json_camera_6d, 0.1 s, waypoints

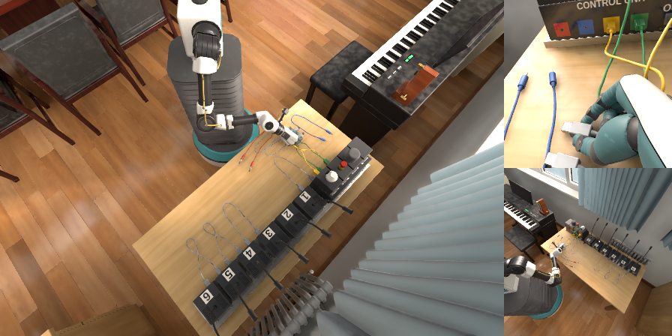R 261 -179 1330, 59 -12 79, 55 78 -29, 4, tips 16 33 125, 16 60 125, 7 44 71, -10 41 62, -21 40 56. Base. Camera 1199, 0 -35 -94
{"arm": {"position": [0.261, -0.179, 1.330], "rotation": [0.586, -0.612, -0.531, 0.551, 0.782, -0.293], "gripper": 0.004, "thumb": [0.016, 0.033, 0.125], "index": [0.016, 0.060, 0.125], "middle": [0.007, 0.044, 0.071], "ring": [-0.010, 0.041, 0.062], "little": [-0.021, 0.040, 0.056]}, "base": [0.000, 0.000, 0.000]}

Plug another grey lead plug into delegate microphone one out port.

{"arm": {"position": [0.261, -0.181, 1.323], "rotation": [0.586, -0.612, -0.530, 0.551, 0.782, -0.293], "gripper": 0.000, "thumb": [0.018, 0.061, 0.114], "index": [0.020, 0.035, 0.114], "middle": [0.007, 0.044, 0.068], "ring": [-0.010, 0.041, 0.061], "little": [-0.020, 0.039, 0.055]}, "base": [0.000, 0.000, 0.001]}
